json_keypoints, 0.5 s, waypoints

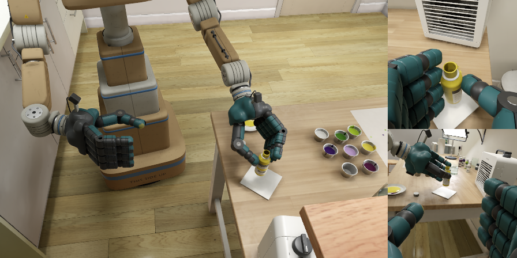R 625 -36 170, 43 90 -8, 90 -42 13, 89, tips 0 -59 181, 43 56 183, 14 56 183, -14 56 183, -43 56 183. L 754 317 117, 90 1 -44, 0 -100 -2, 25, tips 0 26 179, 43 -25 184, 14 -25 184, -14 -25 184, -43 -25 184. Camera 1164 -28 818, -61 20 -76, 29 96 2
{"right": {"points": [573.3, -143.9, 179.2, 575.6, -13.2, 162.7, 673.6, -58.5, 177.3], "thumb": [0.0, -58.8, 180.6], "index": [42.7, 56.0, 183.4], "middle": [14.2, 56.0, 183.4], "ring": [-14.2, 56.0, 183.4], "little": [-42.7, 56.0, 183.4]}, "left": {"points": [645.8, 315.8, 169.7, 753.7, 294.4, 116.6, 753.7, 339.6, 117.7], "thumb": [0.0, 25.9, 178.8], "index": [42.7, -25.1, 183.6], "middle": [14.2, -25.2, 183.6], "ring": [-14.2, -25.1, 183.6], "little": [-42.7, -25.1, 183.6]}}

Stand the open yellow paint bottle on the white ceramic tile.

{"right": {"points": [573.3, -143.8, 179.2, 575.1, -12.8, 162.7, 674.1, -58.5, 177.4], "thumb": [0.0, -59.6, 179.8], "index": [42.7, 56.4, 183.4], "middle": [14.2, 56.4, 183.4], "ring": [-14.2, 56.4, 183.4], "little": [-42.7, 56.4, 183.4]}, "left": {"points": [651.5, 328.5, 139.0, 759.4, 314.7, 86.1, 759.4, 344.7, 86.9], "thumb": [0.0, 9.4, 173.5], "index": [42.7, -16.9, 181.3], "middle": [14.2, -17.0, 181.4], "ring": [-14.2, -16.9, 181.3], "little": [-42.7, -16.8, 181.3]}}
